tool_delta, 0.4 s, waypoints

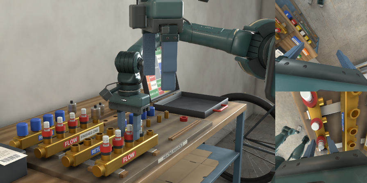R -25 374 1024, 0 100 1, -84 -1 55, 38. L 33 119 606, 0 100 0, 21 0 -98, 110. Base. Camera 480, 0 24 97, 100 0 0

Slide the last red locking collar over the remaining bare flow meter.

R499500493500500500500 L500500500 B500500500
